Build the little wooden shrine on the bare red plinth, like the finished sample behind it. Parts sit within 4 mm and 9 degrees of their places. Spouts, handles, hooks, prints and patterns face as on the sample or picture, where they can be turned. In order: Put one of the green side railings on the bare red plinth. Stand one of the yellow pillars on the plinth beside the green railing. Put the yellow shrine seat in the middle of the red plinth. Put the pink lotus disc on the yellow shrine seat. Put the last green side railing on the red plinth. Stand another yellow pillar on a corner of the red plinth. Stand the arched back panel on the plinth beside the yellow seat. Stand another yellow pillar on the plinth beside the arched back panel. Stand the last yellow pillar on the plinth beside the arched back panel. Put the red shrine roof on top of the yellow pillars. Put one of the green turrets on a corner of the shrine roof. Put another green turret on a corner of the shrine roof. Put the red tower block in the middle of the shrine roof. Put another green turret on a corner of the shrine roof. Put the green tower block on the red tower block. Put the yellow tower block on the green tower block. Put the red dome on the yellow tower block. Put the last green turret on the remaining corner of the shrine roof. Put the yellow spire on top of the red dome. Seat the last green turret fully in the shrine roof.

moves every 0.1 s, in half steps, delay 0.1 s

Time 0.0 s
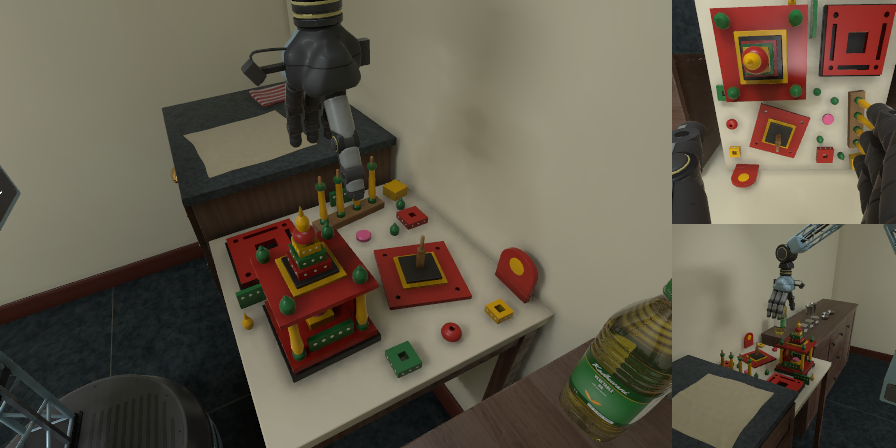C539 R493568376499600500463500593153t500408676i530590678m500590678r470590678e397443344

hold
B505500500
B518500500
B533500500
B540500500
B537500500
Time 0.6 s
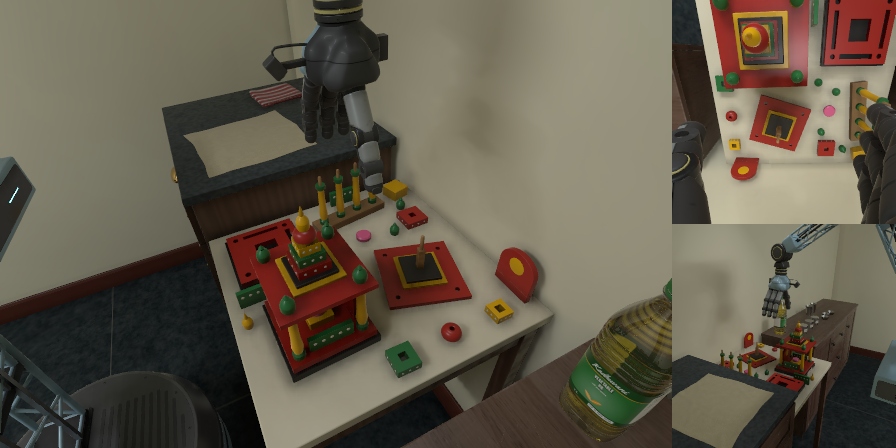C539 R504568380499600500463500593153t500408676i530590678m500590678r470590678e407443348

B524500500
hold
hold
hold
hold
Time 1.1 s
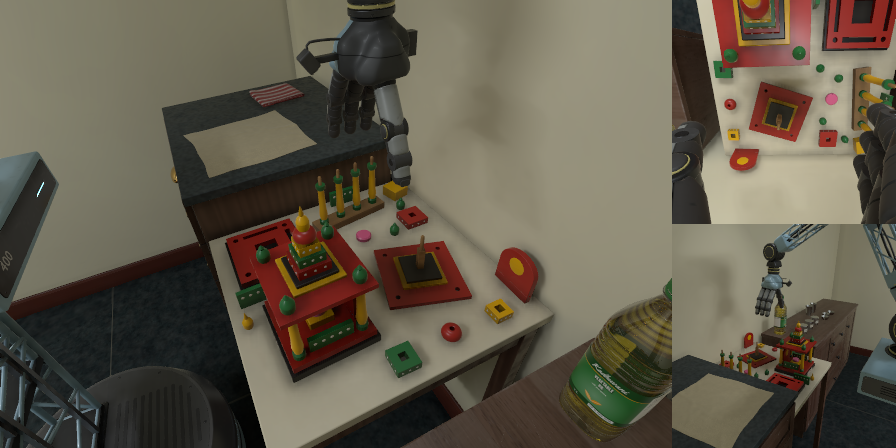C539 R509567382500600500463500593153t500408676i530590678m500590678r470590678e413443350

hold
hold
R490500498t500501500i500499500m500499500r500499500
R482500498t500504500i500495500m500495500r500495500
R472500496t500508500i500492500m500492500r500492500
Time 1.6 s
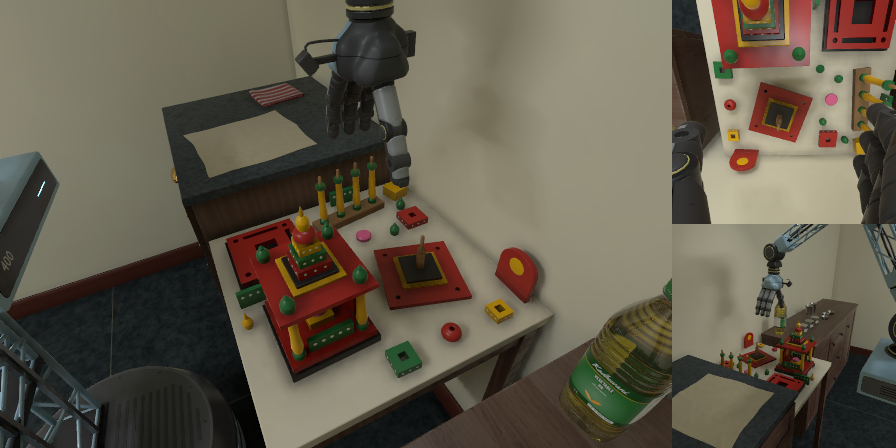C539 R508568382500600500463500593153t500409676i530588678m500588678r470588678e412442350

R464500495t500510500i500491500m500491500r500491500
R456500493502498500500t500510499i500490499m500490499r500490499
R450498493t500509499i500490499m500490499r500490499
R444498491t500507500i500490500m500490500r500490500
R444500493500498498500t500506500i500490500m500490500r500490500
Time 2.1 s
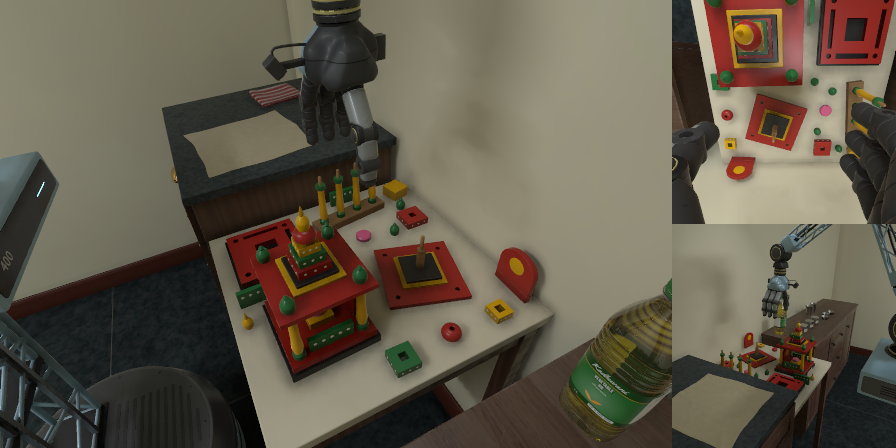C539 R496568380500600501462499593125t500423676i530572678m500572678r470572678e403437349

R444500493502498498500t500507500i500489500m500489500r500489500
R442500491t500507500i500489500m500489500r500489500
R442502491502498500500t500508499i500489500m500489500r500489500
R444502493t500508499i500489500m500489500r500489500
R444500491502498500500t500509500i500489500m500489500r500489500
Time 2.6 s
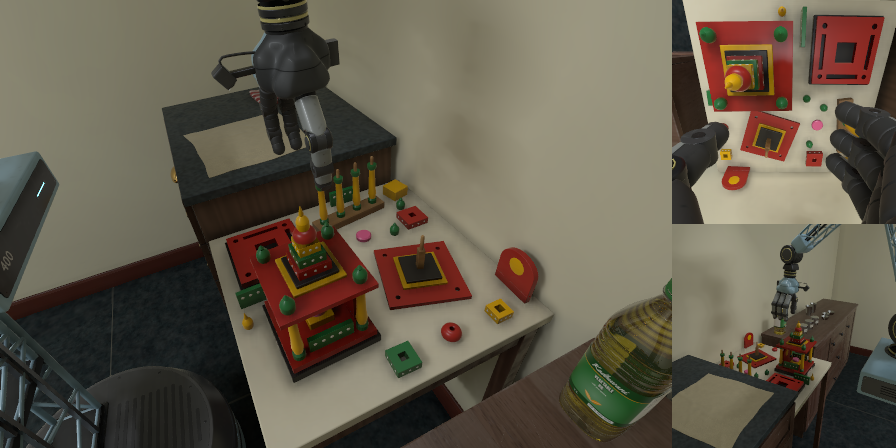C539 R481568378502600502461498592098t500434676i530555678m500555678r470555678e390431348

R444502491t500510500i500488500m500488500r500488500
R444504491502498500500t500510500i500488500m500488500r500488500
R444506493t500511500i500488500m500488500r500488500
R446508493502498498500t500510500i500489500m500489500r500489500
R448508491t500510500i500489500m500489500r500489500
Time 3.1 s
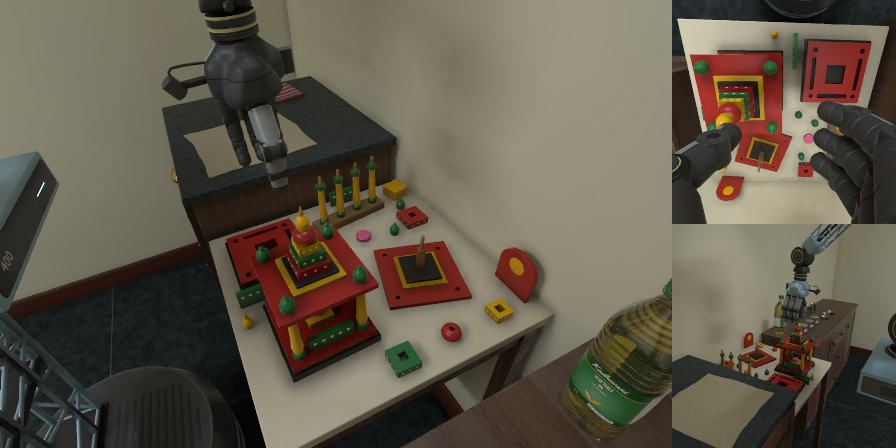C539 R466569376503600504459497591067t500448676i530538678m500538678r470538678e378427347

R452510491502498500500t500511500i500488500m500488500r500488500
R454514493502498500500t500512500i500488500m500488500r500488500
R458518493t500512500i500489500m500489500r500489500
R460518495500498500500t500512500i500495500m500495500r500495500
R466520495502498500500t500512500i500496500m500496500r500496500
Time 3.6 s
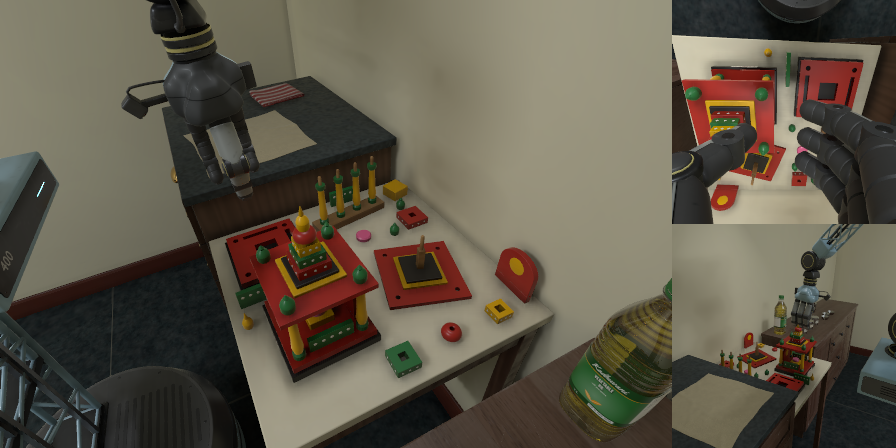C539 R454573374504600505458497591036t500463676i530522678m500522678r470522678e370425347

R470522495502498498500t500512500
R474526496t500502500i500499500m500499500r500499500
R476530498500498500500t500507498i500496499m500496499r500496499
R478536498502498500500t500502500i500499500m500499500r500499500
R480540496t500505500i500501500m500501500r500501500
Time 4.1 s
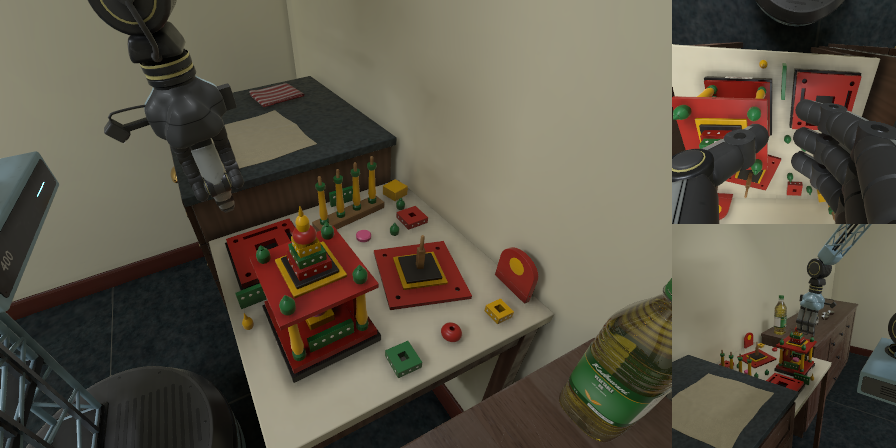C539 R448580373505600506456496590023t500473675i530519678m500519678r470519678e369425347

R482546496502498498500t500501500i500501500m500501500r500501500
R486548498t500507498i500497499m500497499r500497499
R488552498502498498500t500501500i500501500m500501500r500501500
R492554498502498498500t500502500i500499500m500499500r500499500
R494556498502498498500t500500501i500502501m500502501r500502501
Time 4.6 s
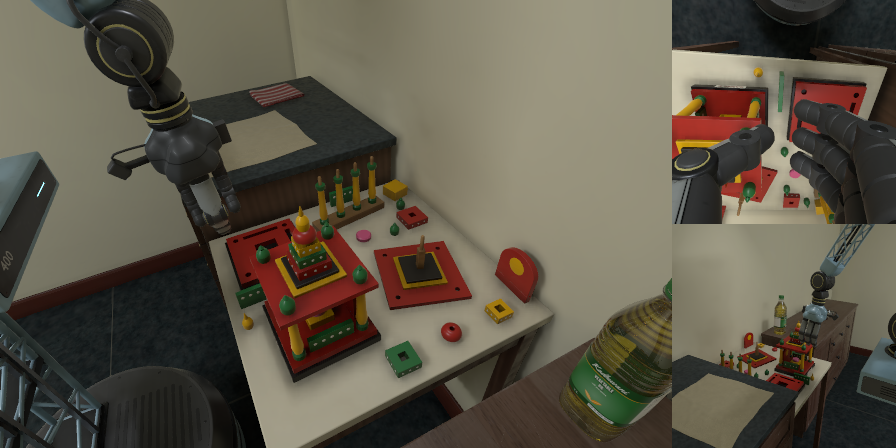C539 R443594372506599509455495589019t500478675i530519678m500519678r470519678e380428346

R496556500502498498500
R496556500i500501500m500501500r500501500
R498556500502498498500
R498556500502496498500
R498556498
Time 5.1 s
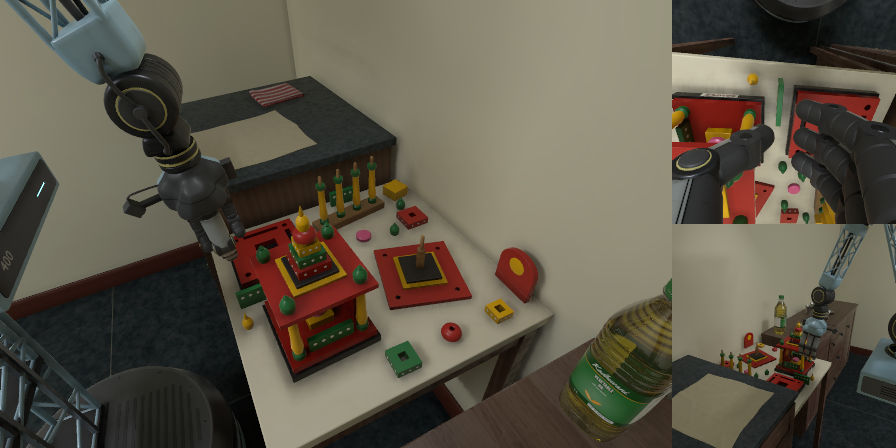C539 R443609373507599511453494588019t500478676i530520678m500520678r470520678e397434346

R498554498
R500554500502498498500
R500548500
R500544498
R500536500
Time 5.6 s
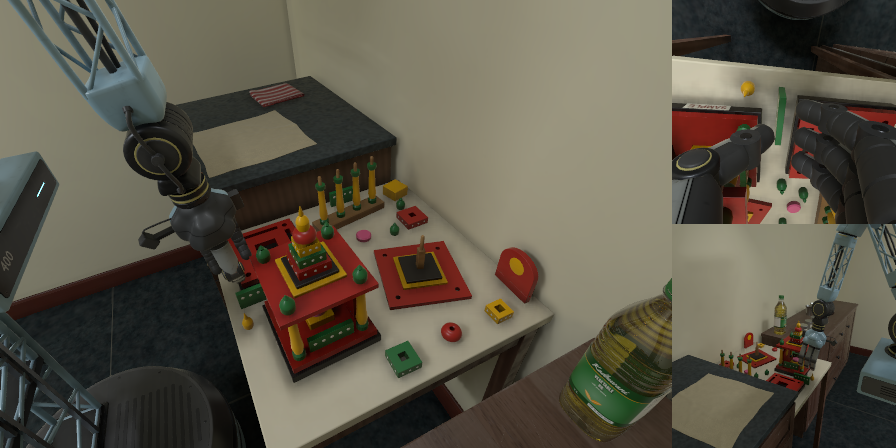C539 R443623372507599512452493587019t500478676i530520678m500520678r470520678e413442347

R500530502
R500524500
R498520500
R500512500
R500506500
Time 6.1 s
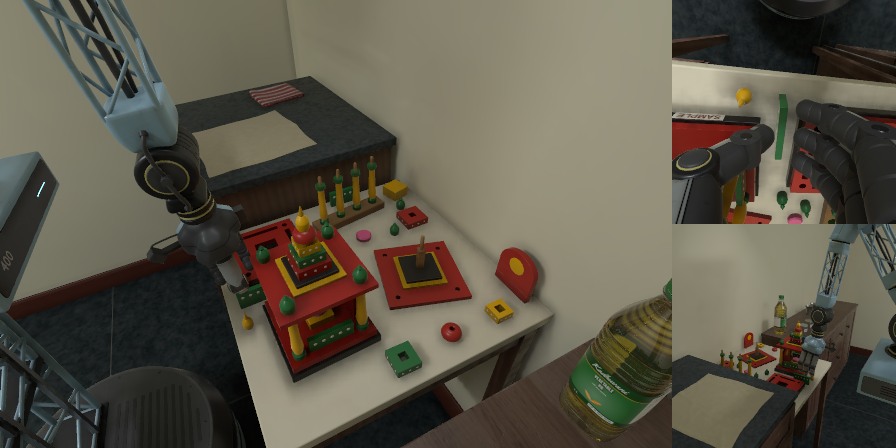C539 R443629372508599512451493587019t500478676i530520678m500520678r470520678e419447349

R500504500
hold
hold
hold
R498514498502498500500
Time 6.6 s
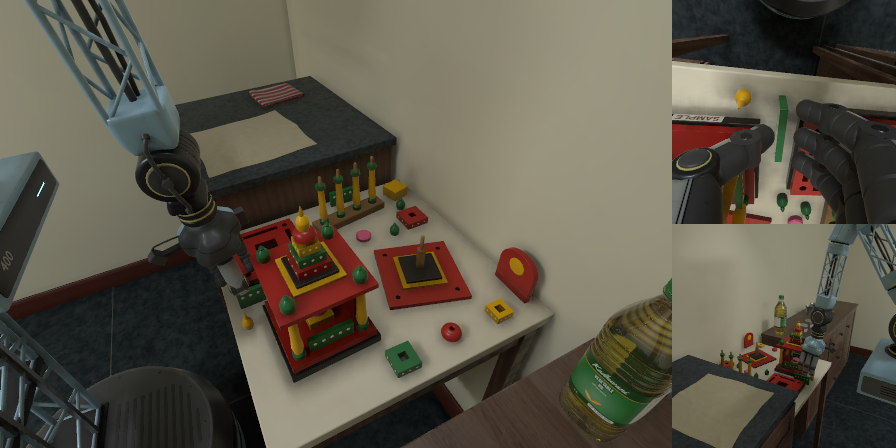C539 R443630372508599512451493587019t500478676i530520678m500520678r470520678e420447350

R498530496502498502500
R500538496
R500536500
R500528502
R500518500t500501500i500499500m500499500r500499500
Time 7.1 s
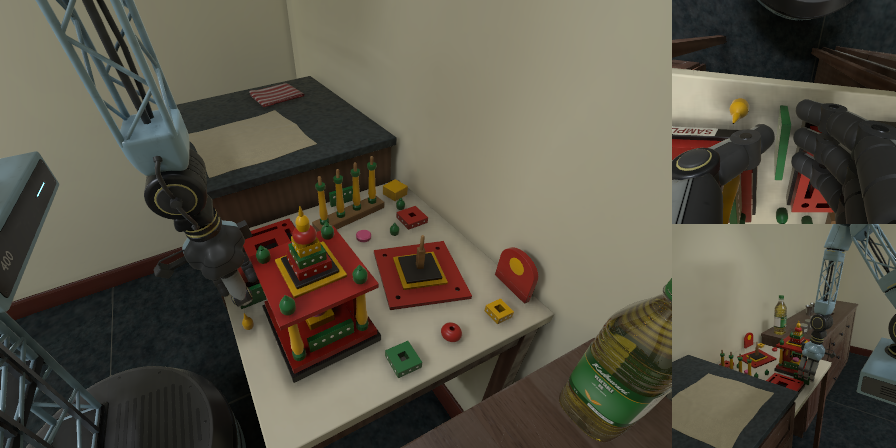C539 R442638372506599513451492587019t500478676i530520678m500520678r470520678e429455350

R500508500t500505500i500495500m500495500r500495500
R498502502
Rt500505500i500495500m500495500r500495500
R498500502t500505500i500495500m500495500r500495500
Rt500505500i500495500m500495500r500495500
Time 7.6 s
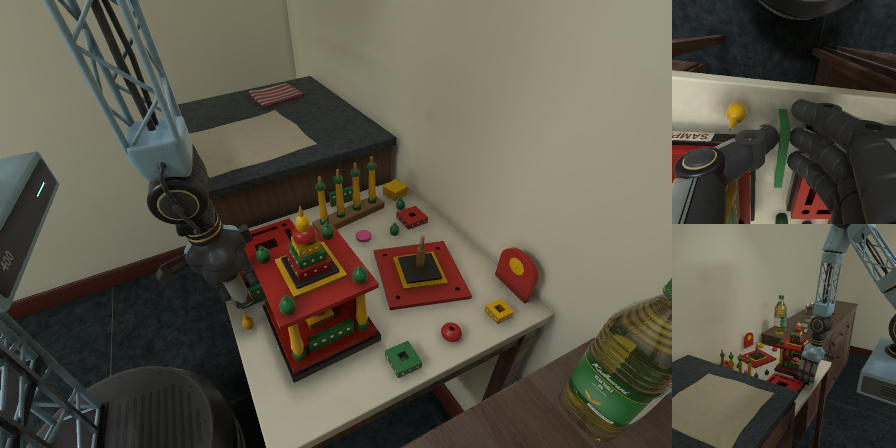C539 R442639372507599513451492587008t500483676i530514678m500515678r470514678e430456350

Rt500499500i500495500m500500499r500495500
Rt500499500i500495500m500501500r500500499
Rt500502499i500500499m500498499r500499500
Rt500507498i500500499m500496499r500498499
Rt500510497i500498499m500494499r500496499
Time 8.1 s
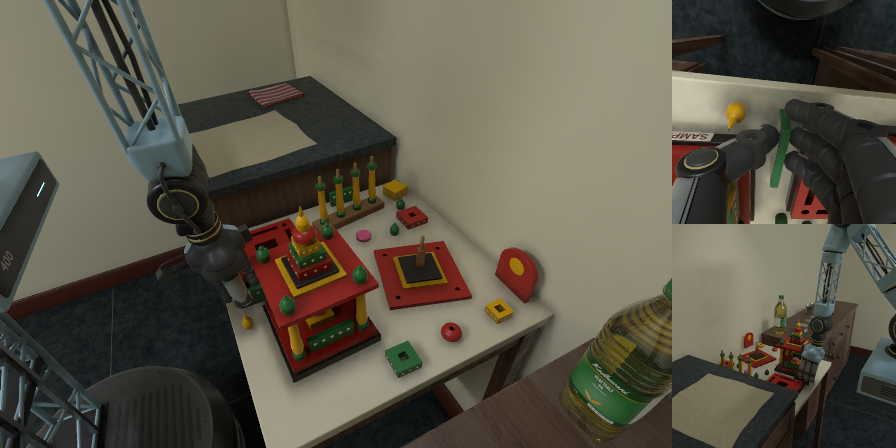C539 R442639372507599513451492587008t500484676i530510677m500514678r470512678e430456351

Rt500511496i500497499m500493498r500495498
Rt500509496m500492497
Ri500498499m500490496
R500498500m500490497
R500488500t500508497
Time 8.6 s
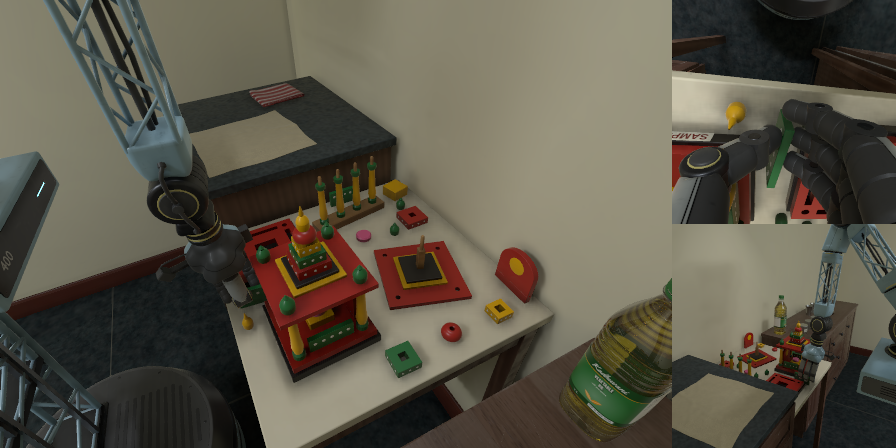C539 R442639372507599513451492587006t500486675i530507676m500515679r470510677e430456350

R500478500
R500478500
R500484500
hold
hold
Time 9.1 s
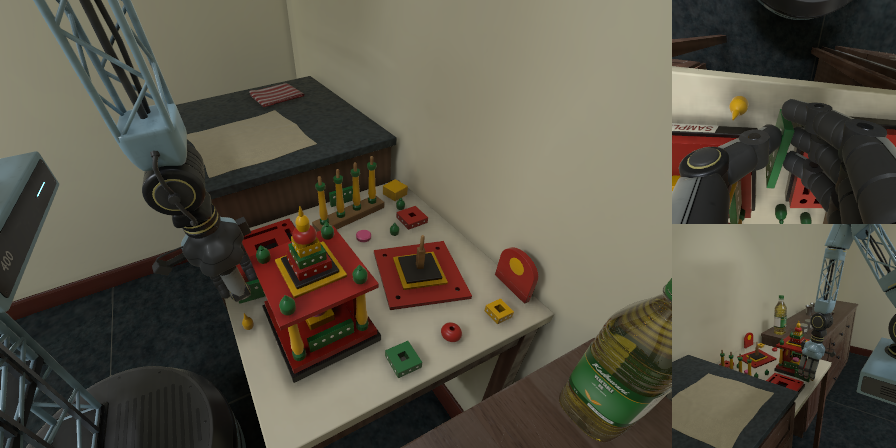C539 R442635372507599513451492587006t500486676i530506676m500515679r470510677e426452349

R500500500
hold
R500496500
R498480498
R496462500
R494452512
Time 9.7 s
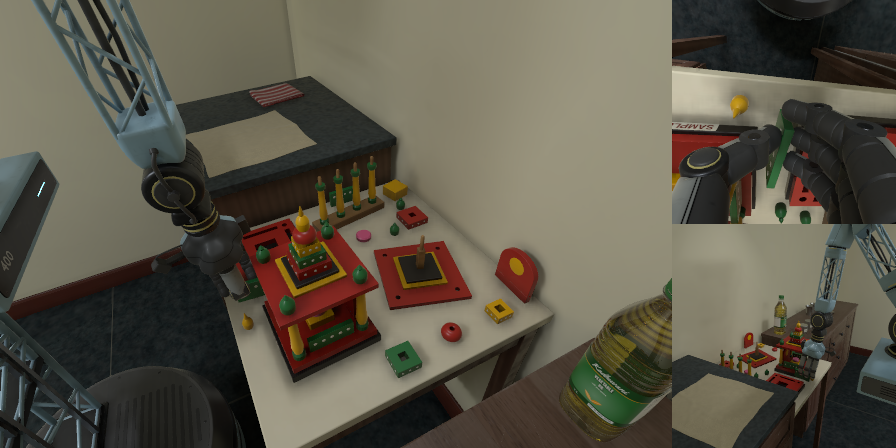C539 R442632372507599513451492587006t500486676i530506676m500515679r470510677e421448348

R491456530
R491468558
R491478584
R490490598502494502500
R490496602504490504500
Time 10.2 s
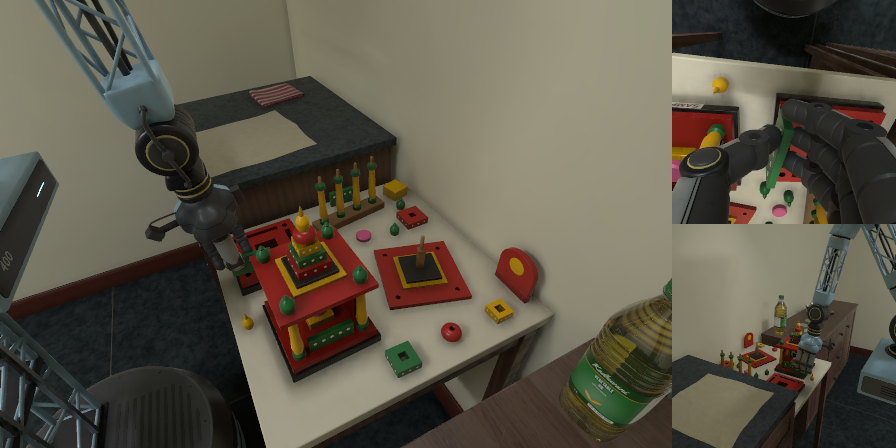C539 R440623386507599512450492586006t500486676i530506676m500515679r470510677e412443359

R490500600506488506500
R490500598508486506500
R492504588506488504500
R493506574506490504500e513516534
R493514554m500490496r500497499e516518528
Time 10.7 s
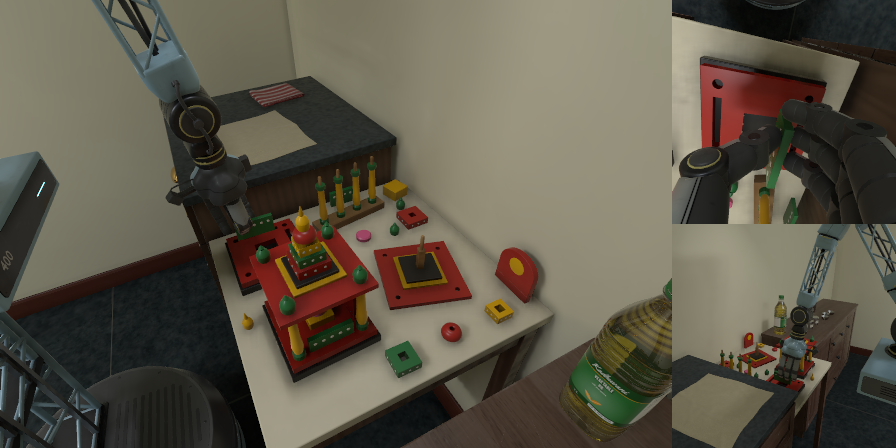C539 R437624411501599517442487580006t500486676i530506676m500515679r470510677e414446370

R497520534502496502500
R500522514
R502516504
hold
R500502498
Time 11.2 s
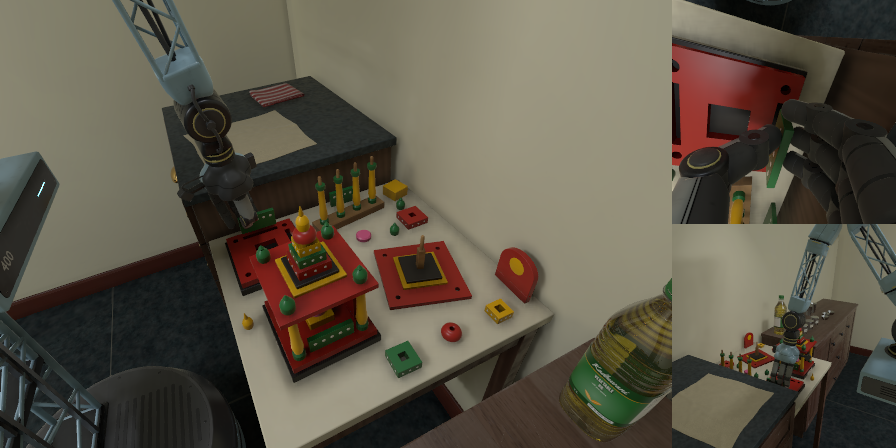C539 R436628418499598518440485578006t500486676i530506676m500515679r470510678e418450373

hold
hold
R500508500500500498500
R498514500500502496500
R498516500
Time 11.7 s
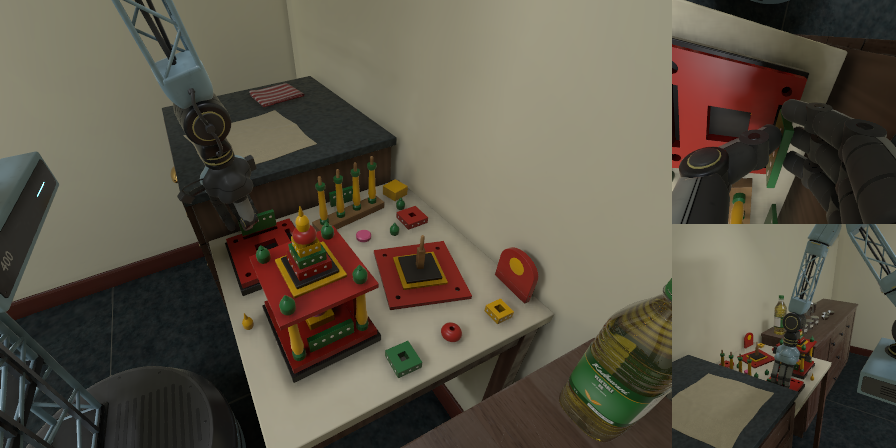C539 R436630418500598518440486579006t500486676i530506676m500515679r470510678e419451375

R500512500
R500510500
R500508500
hold
hold
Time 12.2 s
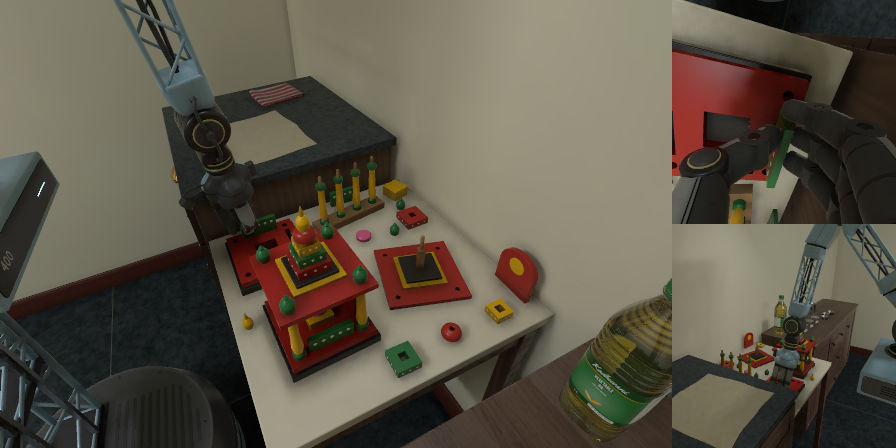C539 R436632418500598518440486579006t500486676i530506676m500515679r470510678e421453376

hold
R500506500
R500514500
R500514500t500508497m500489495
R500510500t500506498m500492497r500498499
Rt500502499m500497499r500499500
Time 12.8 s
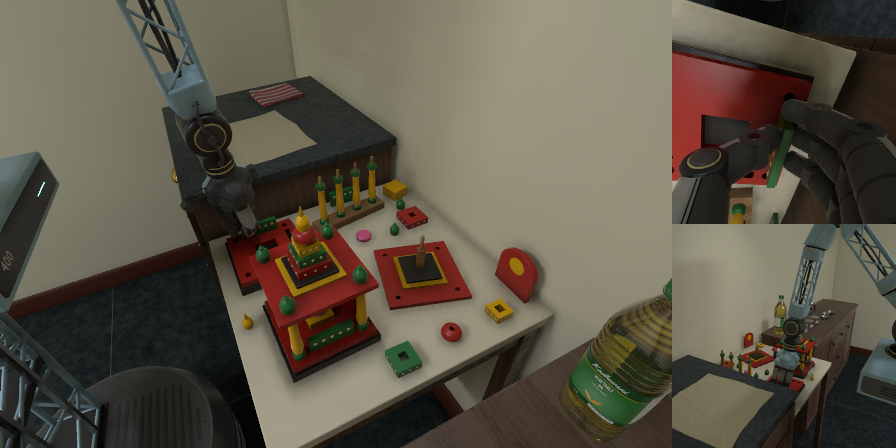C539 R436635418500598518440486579006t500486676i530506676m500515679r470510677e423455377

R500498498t500499500m500501500r500501500
Ri500501500
Rt500499500i500502500m500501500r500501500
Rm500501500r500501500
R500496500t500499500i500502500r500501500
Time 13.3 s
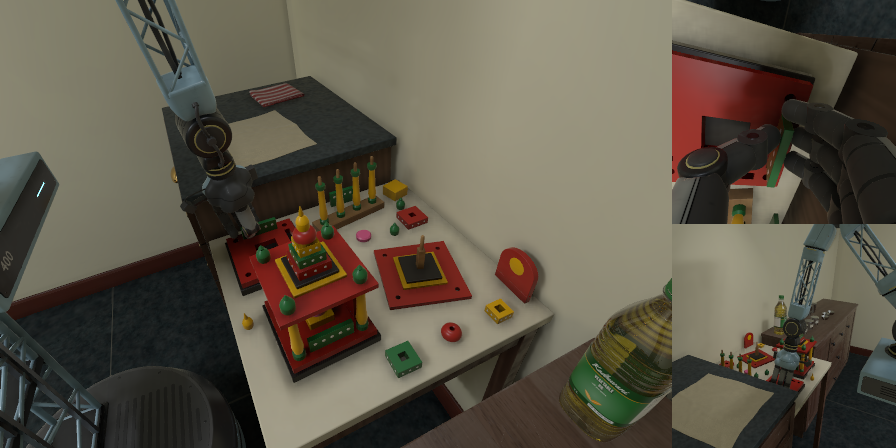C539 R436635418501598518440486579009t500484676i530507676m500517679r470511678e423455377

R500478500t500496500i500505501m500504500r500505500
R500458502t500492500i500511501m500506499r500509500
R506444506i500512501r500509500
R514438512500504500500i500509501r500507500
R535442531500506500500t500497500i500505501m500501500
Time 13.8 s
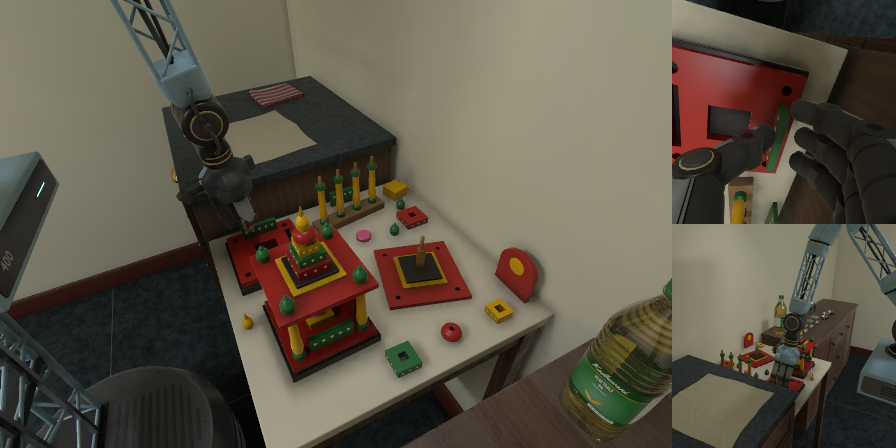C539 R437627418501598518440486579021t500478676i530517677m500522678r470519678e417449374

R555450549502506500500i500503501
R571460559502508500500
R577466561502510500500
R577468561502510500500e501510530
R579468561502510498500e503510530
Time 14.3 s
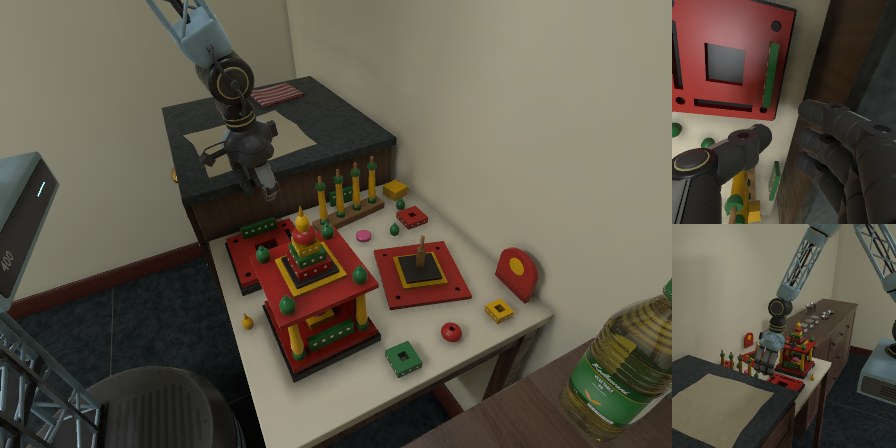C539 R451614430502598519446485583025t500475676i530522678m500523678r470522678e411446375

R583466555502512498500e508512524
R587466548502514498500
R591468540502512498500
R593468534502512498500
R596468526502512498500
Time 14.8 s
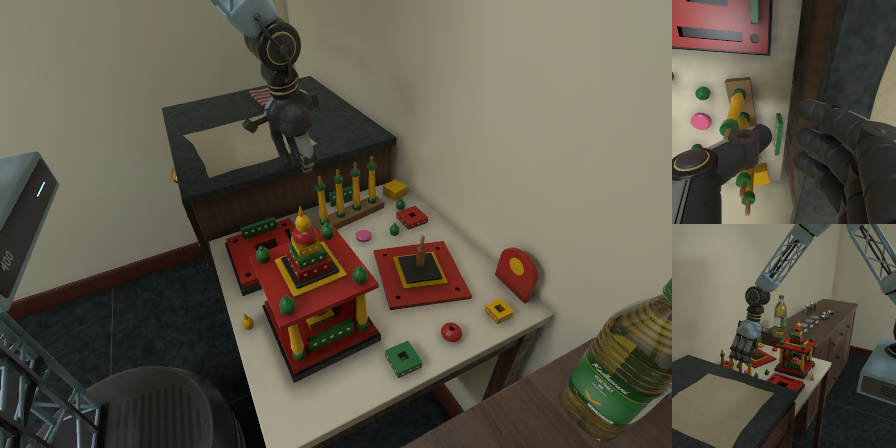C539 R476605446505598520456484588025t500475676i530522678m500523678r470523678e415451382

R598468522502512498500
R598470516502510498500
R598472512502510498500
R592480510502508498500
R578490511502506498500
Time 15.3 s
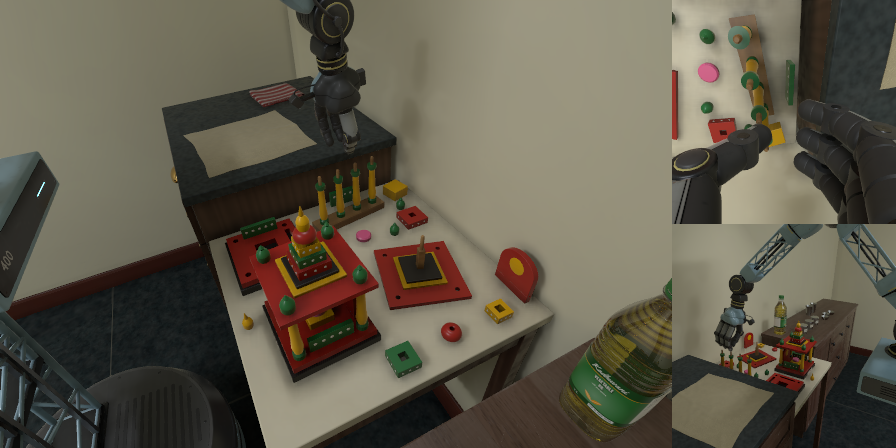C539 R502597450507598520465483592025t500475676i530522678m500523678r470523678e424458384

R554510509502504498500
R534524505500504498500e518524516
R514526502e510516514
R502522502e506510508
R500512498502500498500e502504502
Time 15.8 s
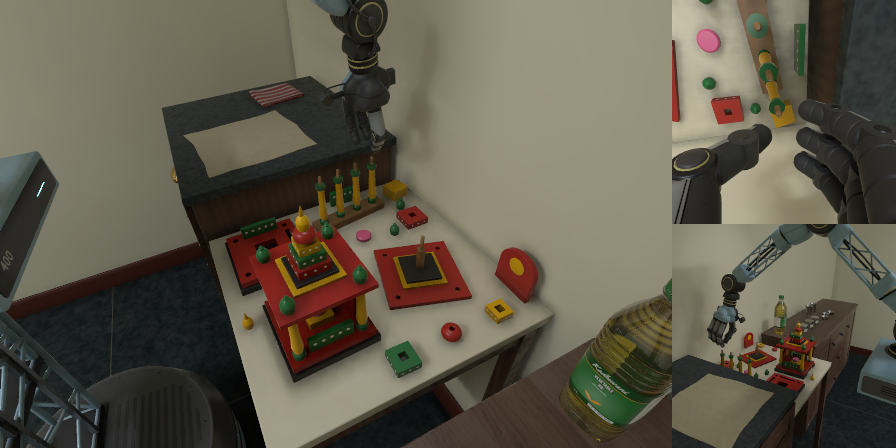C539 R513600452508598520468483593025t500475676i530522678m500523678r470523678e429464386

R500504498e498500500
Re498498500
hold
R500502500
R500516500
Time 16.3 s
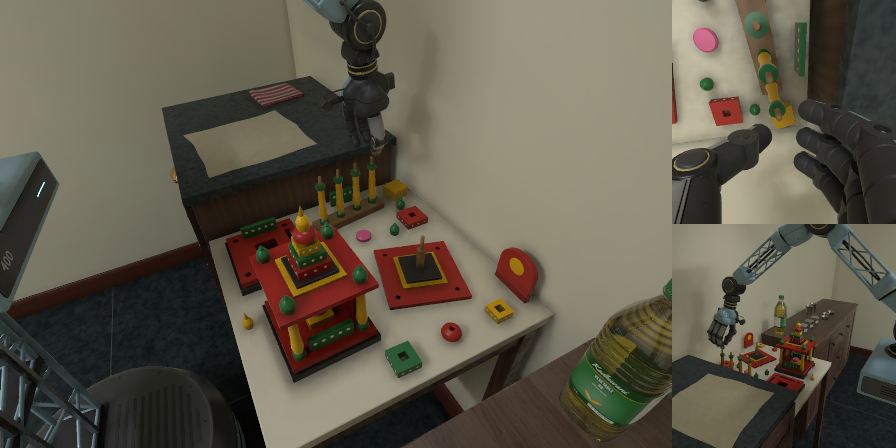C539 R513602452509597521468483593025t500475676i530522678m500523678r470523678e429465387

R502532500498502500500
R502542498
R500542500t500502500i500498500m500498500r500499500
R500532498t500506500i500495500m500495500r500496500
R500520500i500495500m500495500
